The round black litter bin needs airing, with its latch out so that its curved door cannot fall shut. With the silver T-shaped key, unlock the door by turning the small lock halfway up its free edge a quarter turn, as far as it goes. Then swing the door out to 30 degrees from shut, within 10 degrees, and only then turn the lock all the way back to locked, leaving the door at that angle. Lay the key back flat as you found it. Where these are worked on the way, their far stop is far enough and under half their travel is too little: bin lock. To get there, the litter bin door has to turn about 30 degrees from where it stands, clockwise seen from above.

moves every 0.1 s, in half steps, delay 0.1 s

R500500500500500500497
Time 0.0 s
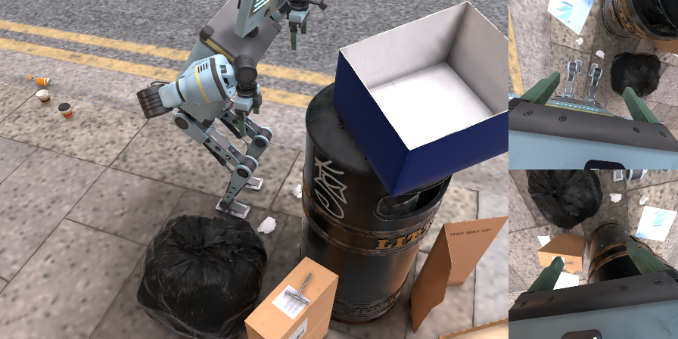C547 R484729514500600500538500592110e410697509 L533705602500600499462499407110e554680670

R499502497500502500500 L504500505
R498504492500508500489 L510502514500498500500
R497508482500516500500 L520506529501494503500
R496514472500522500489 L532510543500492504500
R497518463500528500500 L542512557500490504500
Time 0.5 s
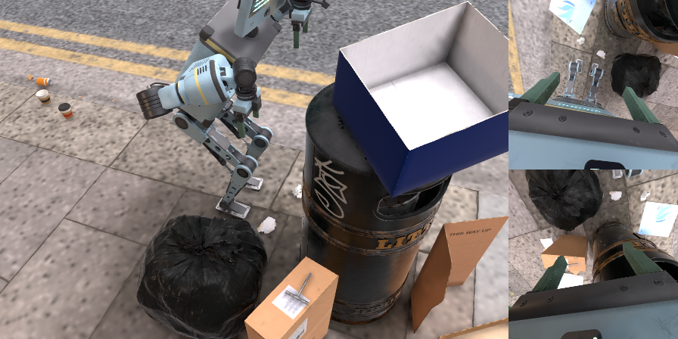C547 R483730511500600500546500589091e410698509 L536706606498600499465499406110e556680673

R496520457500534500489 L546514566501486506500e528520569
R494522456499538502500 L544516573503486507500e523520576
R493524455499538502490 L542520576502486508500
R493524455500536500500 L538524578502486508500
R494522456498536499489 L534526578502488508500
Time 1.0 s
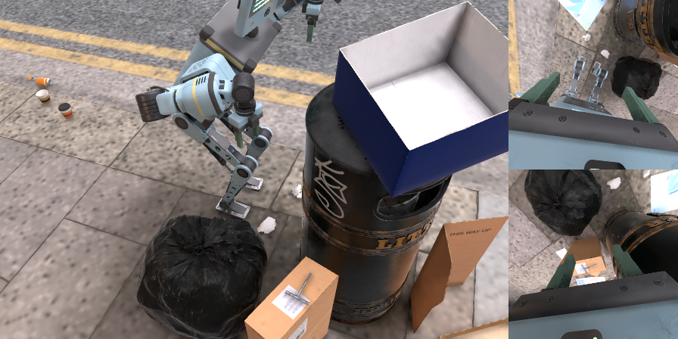C547 R482736499500600500573500569066e408701509 L548710625492600499477498403110e564687693

R494520454497536501500 L527528578501488510500e508534581
R493522455499536502489 L521532579503486511500e503534582
R494522456500536500500 L515536578503486511500e500540580
R494522456500536500491 L511538577501488513500e494542581
R495522459500534500500 L507536573501488513500
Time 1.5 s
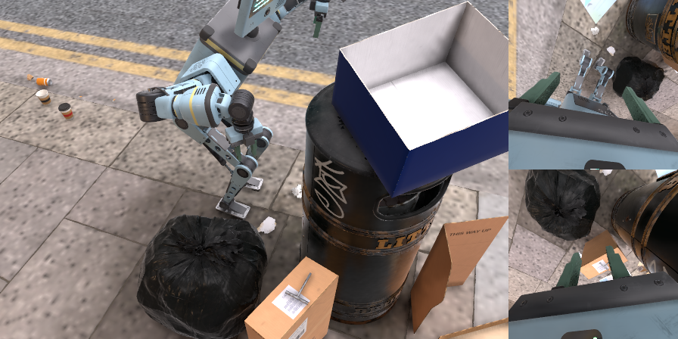C547 R480742486500600500592500540037e408701509 L554720647483599499490497401110e566697715

R496518462500532500497 L502532565501488513500
R496516469500524500500 L500526549501492510500
R497510479499516502500 L501516532500496507500
R497504489497508501500 L501508517
R499502497
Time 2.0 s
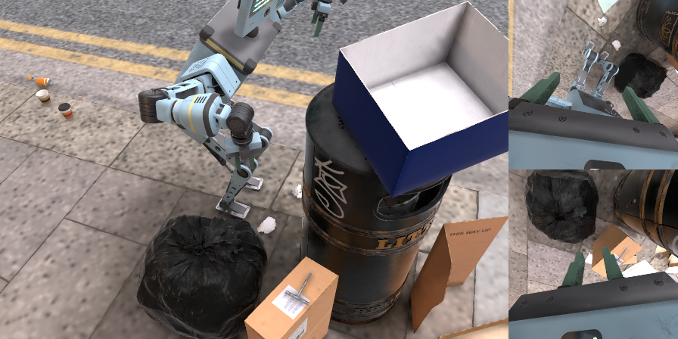C547 R479746478499600500599501517031e409701508 L555726661474596497498497400110e563707731

hold
hold
hold
R500504500 L500504500e505510496
R500514500e503512499 L500514500e517538487
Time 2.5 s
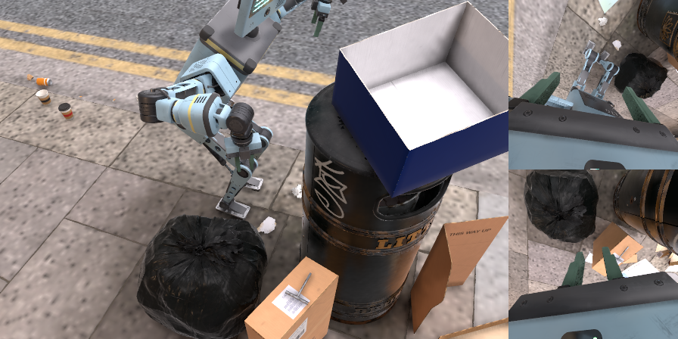C547 R479747478499600499599501517031e409701508 L555727661474597498498497400110e563707732

R503528499502500501500e503526499 L503528499e526564481
R503540499e503538499 L503540499502498501500e521568485
R502548501e503544499 L501550498e514560492
R500556500e500546500 L500556500e510556499
R500550500e500542500 L500550500e509550501
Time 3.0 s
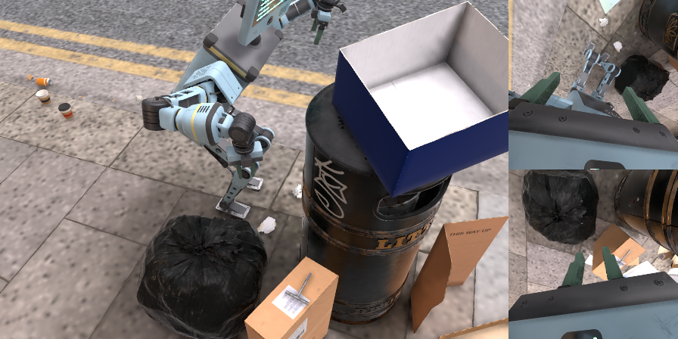C547 R479757478499600500599501517031e410709508 L556737661474596498499498400110e568722729

R500538500e502536501 L501540498e508542498
R500538500e502534504 L501538498e508540498
R500540500e502536504 L500540500e508544498
R500540500e503538502 L500540500e508544498
R500538500e502538504 L500538500e508542498
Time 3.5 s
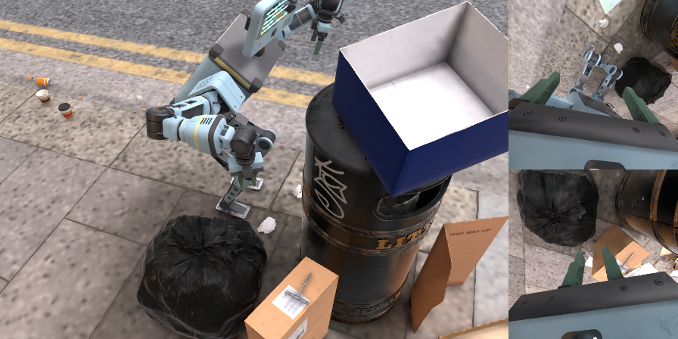C547 R479769478499600500599501517031e410720509 L556749661474596498499498400110e570735729

R500540500e502540504 L500540500e510544499
R501540498e502538504 L500540500e510544499
R500536500e502536504 L500536500e508540498
R499536502e501536506 L499534502e508540498
R497532501e500536507 L497532501e509540496
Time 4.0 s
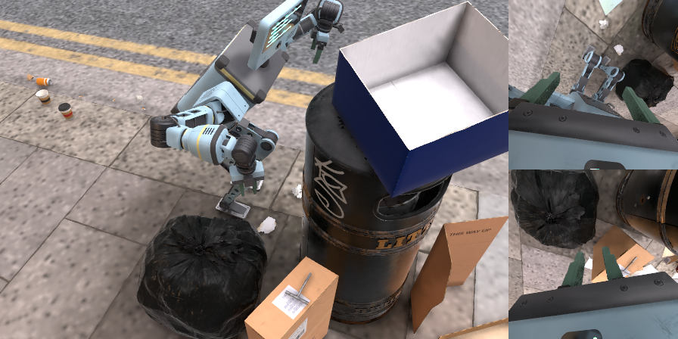C547 R479780478499600500599501517031e410730510 L556760661474596498499498400110e573746728

R498522499e502536508 L497522501e510534495
Re500522504 L497510501
R499500502
L499500502498500499500
R500504500500500500500
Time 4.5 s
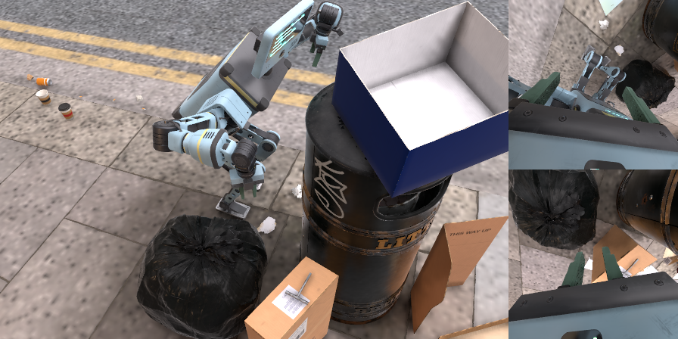C547 R479783478499600500599501517031e411737511 L555764661474596498499497400110e575753727

hold
hold
R501500498498502499500 L500500500
R504502490499506497500
R508506479500514493500e502516489
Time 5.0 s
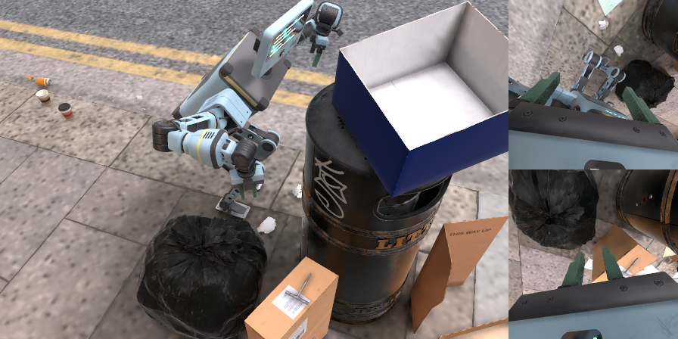C547 R479783478500600499599500516031e410737511 L555764661474597497499497400110e574753728

R516510467499524490500e504526482
R521512454499534487500e508530479
R524514442501544484500e513536475
R527520434503552480500e515544472
R531526425503558480500e519548469
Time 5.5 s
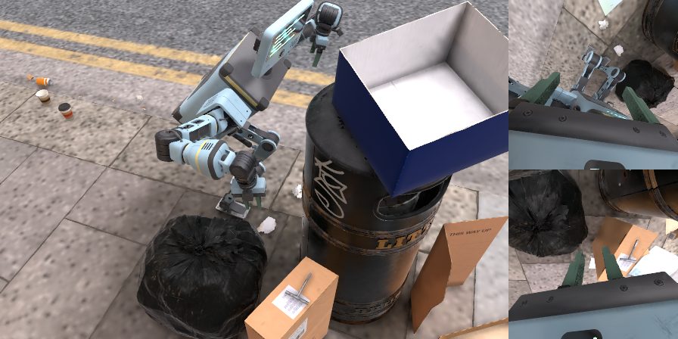C547 R484786466512599498598488484031e412744506 L555764661474596497499497400110e574753728

R532532419506562480500e525552468
R534540415507568478500e529556469
R534546415510572480500e535558470
R537552415512574481500e541560472
R538558417513576482500e549558471
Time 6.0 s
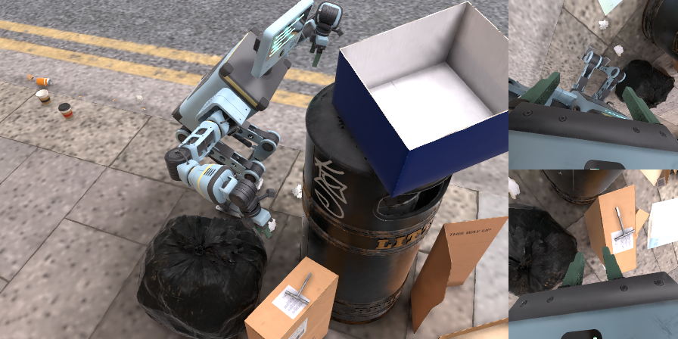C547 R493797443528596493565476428031e420759498 L555764661474597497499497400110e574753728

R537562422515574483500e551554475
R537566429517572485500
R538568439516570486500
R537566448515566488500
R535560456513560491500e553534491
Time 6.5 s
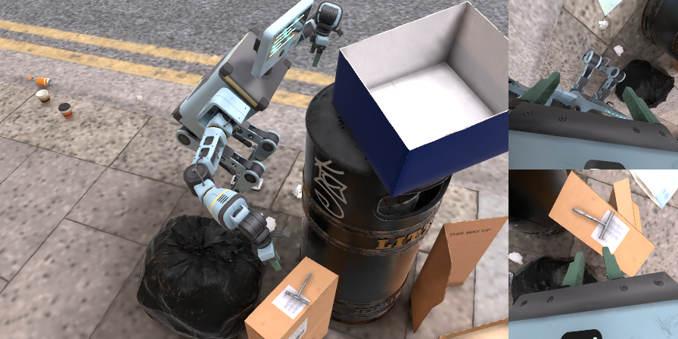C547 R503815423535593486501485401031e435774491 L555764661474597497499497400110e574753728

R532556464511554493500e552526492
R528550470510548495500e547524496
R524542477509540496500
R521534485507532497500
R516526489504524498500
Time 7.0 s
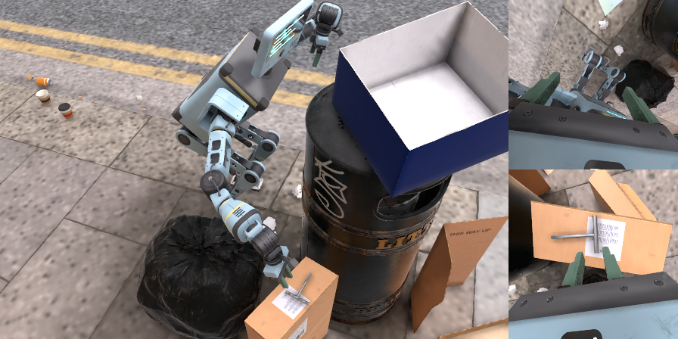C547 R510829415533593482456498410031e449782489 L555764661474597497499497400110e574753728

R509516494504516498500
R507508497501508498500
hold
hold
hold
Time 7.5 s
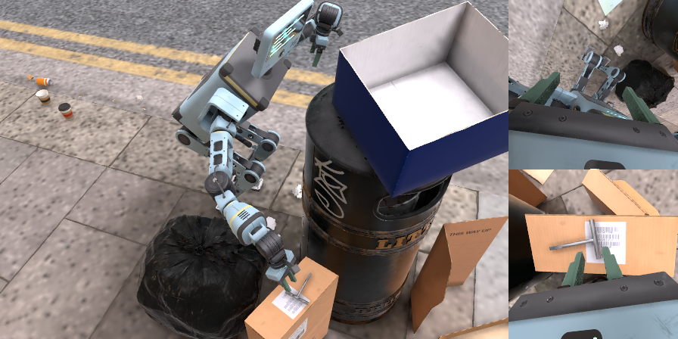C547 R512832414532593480447500415031e453784489 L555764661474597497499497400110e574753727

R498510499
R499520497
R502532497500502500500
R503542495
R501542494500502500500
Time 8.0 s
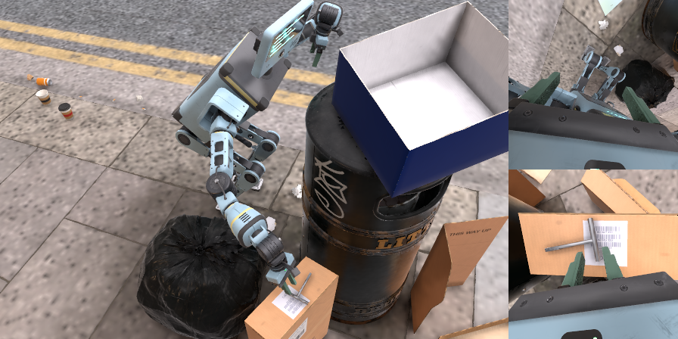C547 R512838413532593480446500416031e454785490 L555764661474597497499497400110e574753727

R500538496500502500500
R502530497
R501522498
R500516500
R500512500
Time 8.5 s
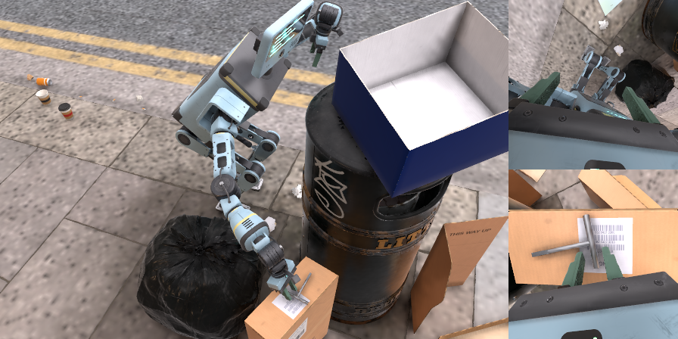C547 R513846412532593480446500416031e458789490 L555764661474596497499497400110e574753727

R501508498
R500504500
R500504500
hold
R500504500500500500468
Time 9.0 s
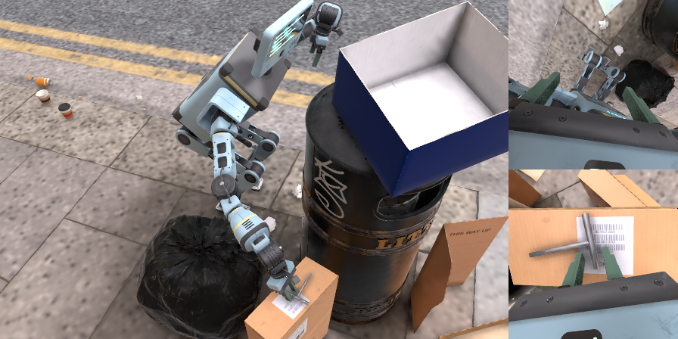C547 R513847412532593480446500416031e458790490 L555764661474597497499497400110e574753727

hold
hold
hold
hold
R501496498
R501488498
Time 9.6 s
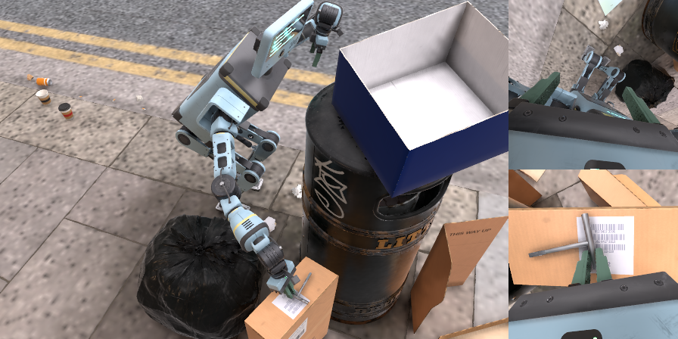C547 R513847412532593480446500416011e458790490 L555764661474596497499497400110e574753727

R497472501
R492462505
R487464509
R484472511
R489484507
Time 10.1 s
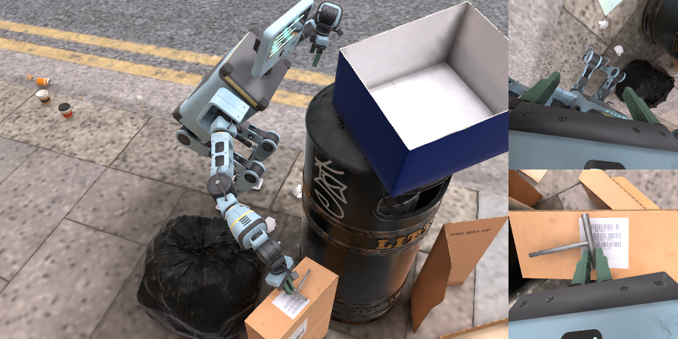C547 R511840413532593479446500416011e454787490 L555764661474596497499497400110e574753727

hold
R502500501
hold
R498500503502502501500
R493498515504506505500
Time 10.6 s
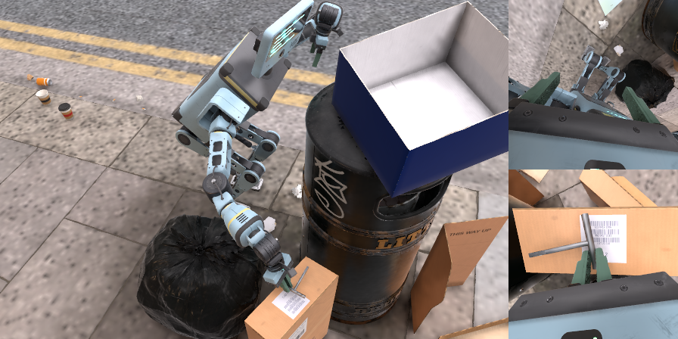C547 R510838414532593480446500416011e451786490 L555764661474596497499497400110e574753727

R488496530509510508500
R480494547516516512500
R476492561520520517500
R476494565522522518500
R476496565523522519500
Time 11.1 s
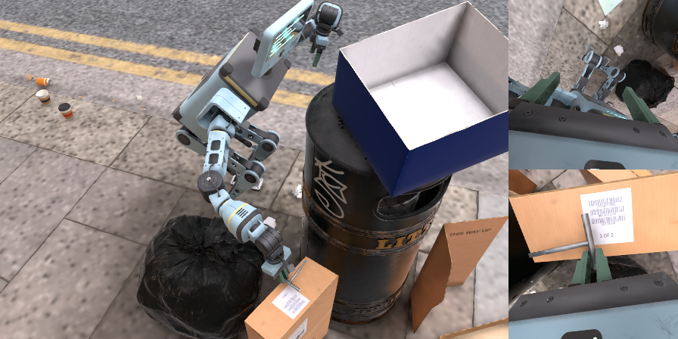C547 R506837424520597487436503423011e445783490 L555764661474596497499497400110e574753727

R478496566523522519500
R480498566524520518500
R479500567526520519500
R480502566527520517500
R483504565527520517500
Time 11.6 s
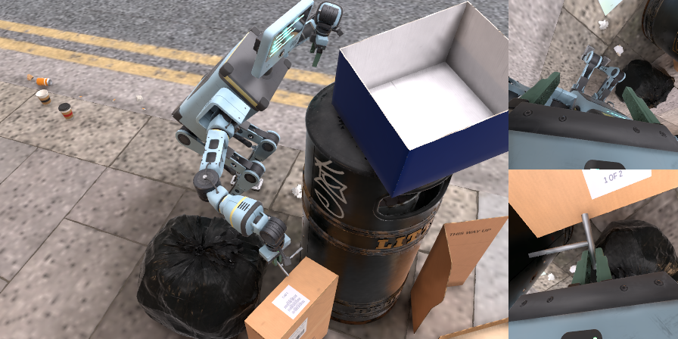C547 R500836442502600506421506439011e442781490 L555764661474596497499497400110e574753727

R484504563525518516500
R486508564525518516500
R486510564528518515500
R489512564531516515500
R488512561529516514500
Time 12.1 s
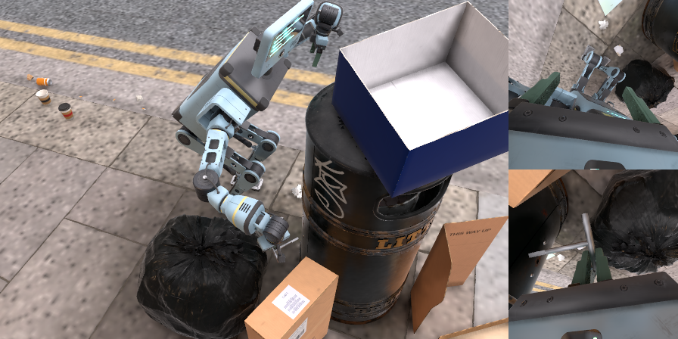C547 R496838460491594532411506456011e442782490 L555764661474597497499497400110e574753727

R491514560529516514500
R491516560529516514500
R493518560529516514500
R494520558530516512500
R494522558533516511500e503512502
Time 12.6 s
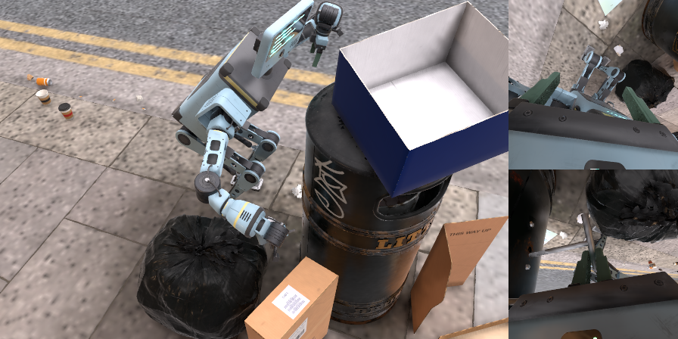C547 R494842476487580558404505471011e442785491 L555764661474596497499497400110e574753727

R496524556531514510500e507512500
R498522553531514510500
R500522549531514510500
R509522539531514507500
R517518525529512506500
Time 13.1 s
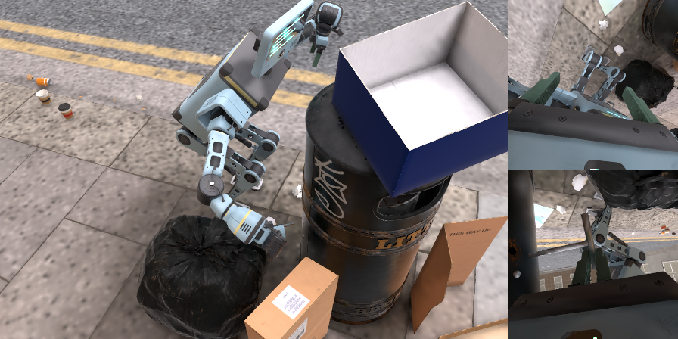C547 R493849491490557581401501486011e443790491 L555764661474596497499497400110e575753727

R520514513523508505500
R517508503515504502500
R509504501
R504500500
R500498500500502500500
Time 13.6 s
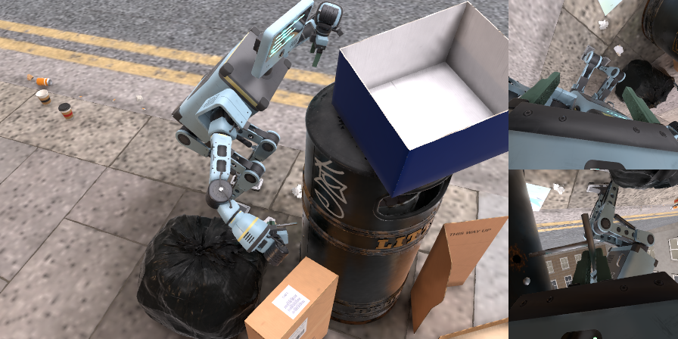C547 R497852495494541591400500493011e450798493 L555764661474597497499497400110e574753727

hold
R500500500
hold
R506500499
R508500498
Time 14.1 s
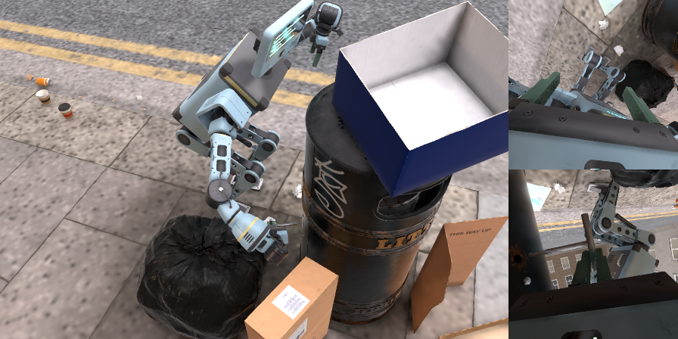C547 R498852495495541591400500494011e450798493 L555764661474597497499497400110e574753727

R510500499
R510500499
R509500501
R509498501
R510498499
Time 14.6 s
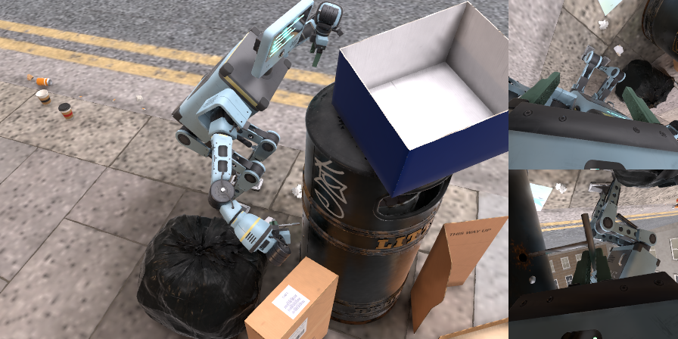C547 R500852495495541591400500494010e452799493 L555764661474596497499497400110e574753727

R510500499
R510500499
R509500501
R509500501
R509500501
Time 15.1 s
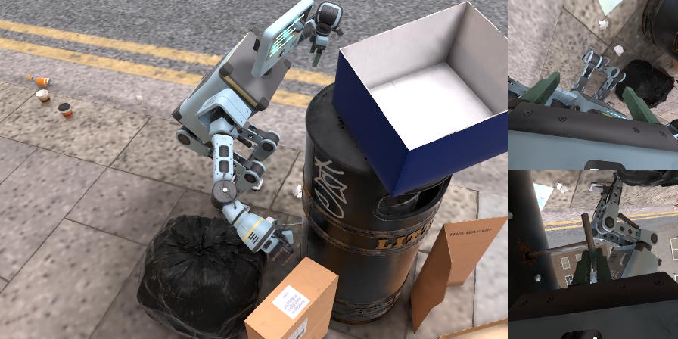C547 R503852495495541591400500494010e454800493 L555764661474597497499497400110e574753727

R511498502
R509498501
R509500501
R507500500
R507500500
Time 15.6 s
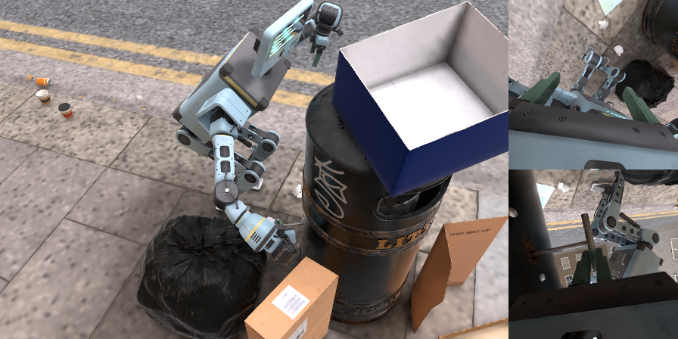C547 R505852495495541591400500494010e456801494 L555764661474597497499497400110e574753727

R512500500
R500500500
hold
hold
hold
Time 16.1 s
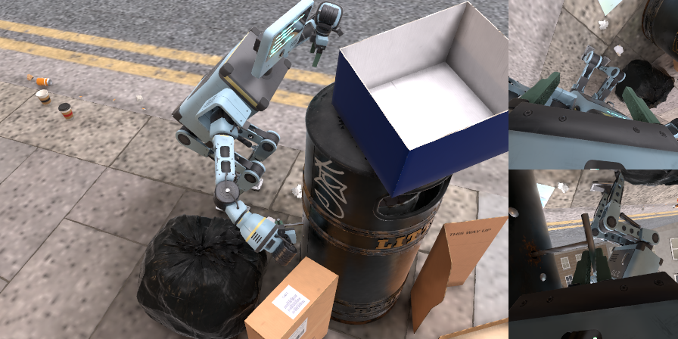C547 R505852495494541591400500494010e457801494 L555764661474596497499497400110e575753727

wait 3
R497500501
hold
R497500501
R500500504
R502500504
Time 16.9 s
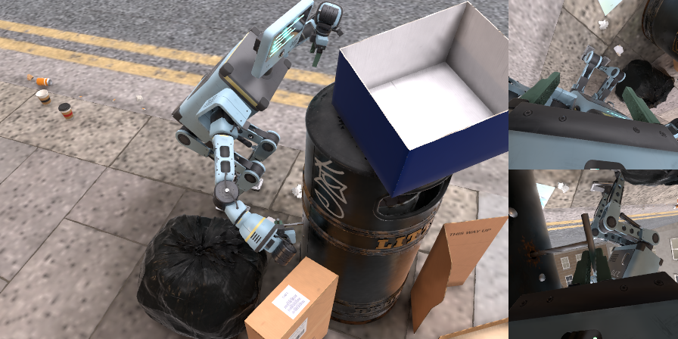C547 R505852495495541591400500494010e456801494 L555764661474596497499497400110e574753727

R506500501
R509500501
R512500500
R500500500
hold
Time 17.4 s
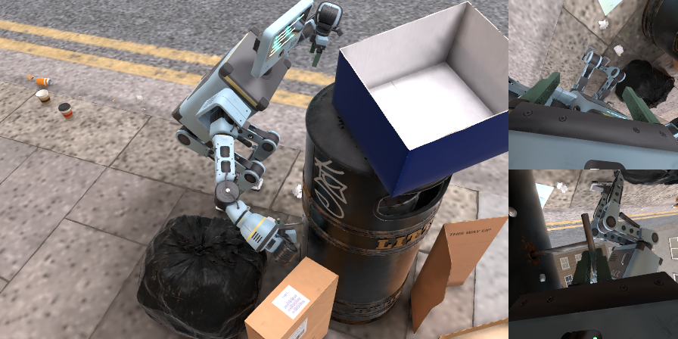C547 R505852495493541591400499493011e457801494 L555764661474597497499497400110e574753727

hold
hold
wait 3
R497500501
R496498500503498499500
R497498498507498500500
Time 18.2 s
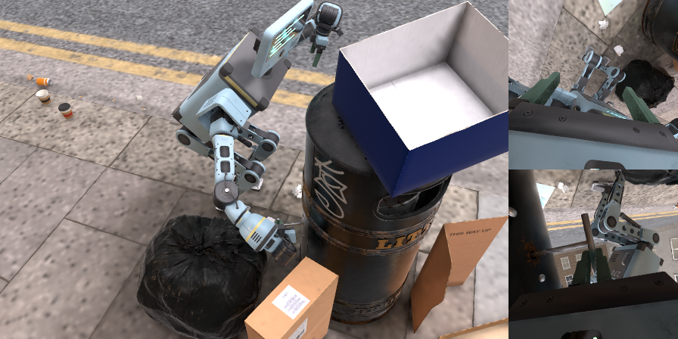C547 R505852495494541591400500494010e456801494 L555764661474596497499497400110e574753727

R502498497
hold
R504500500502500501500
R506500501
R509500501e508494498
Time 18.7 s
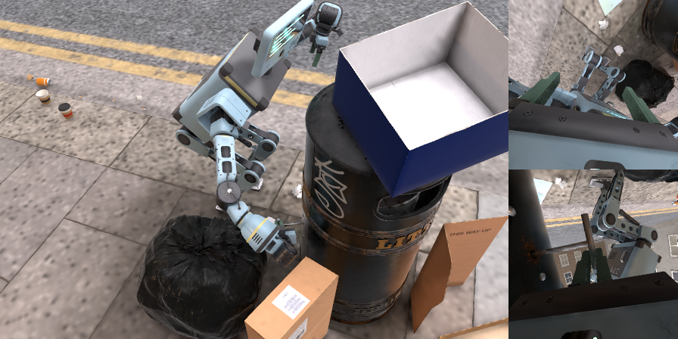C547 R506852495494538592400500493010e458802494 L555764661474597497499497400110e574753727

R509500501e508492498
R509500501
R511500502
R512500500
R512498500
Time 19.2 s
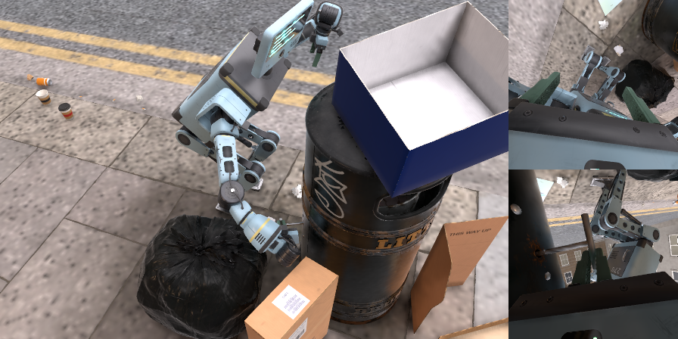C547 R508852495494537592400500493010e461802494 L555764661474597497499497400110e575753727

R509500501
R509500501
R509500501
R509498501
R507498500e506492499
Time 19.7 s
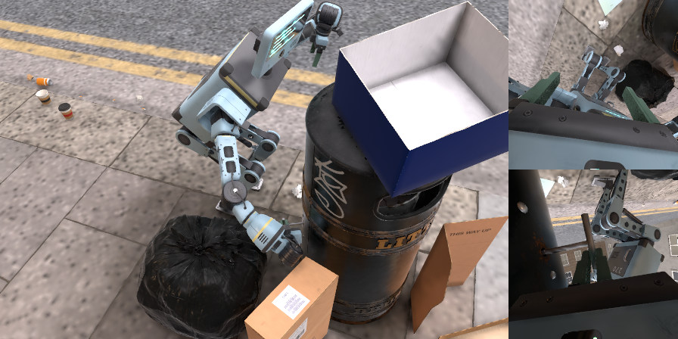C547 R511852495494537593400500493010e464802495 L555764661474596497499497400110e575753727

R504500500e506492499
R506500501
R509500501
R500500500
hold
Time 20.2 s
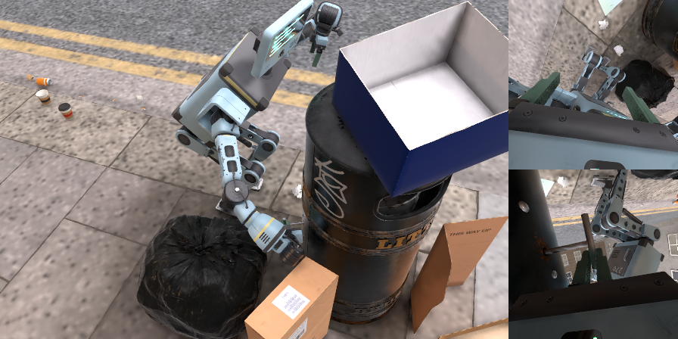C547 R511851495493537592400500493011e465801494 L555764661474597497499497400110e575753727

hold
hold
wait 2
R499500502492500497500
R498500503483500497500
R498500503476500497500
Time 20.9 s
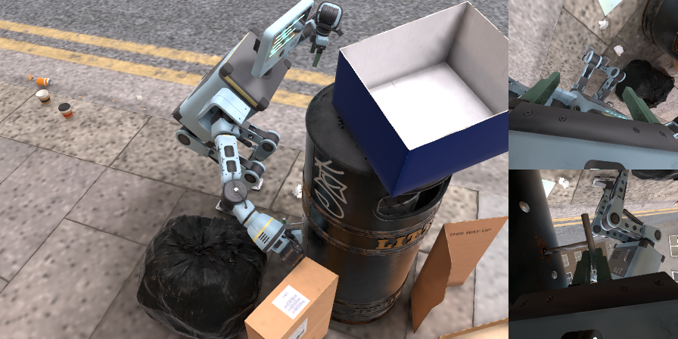C547 R511852496494540592400500493011e463800494 L555764661474596497499497400110e575753727

R497500505470500495500
R499500506467500496500
R499500506467500496500
R499500506467500496500
R499500506465500495500
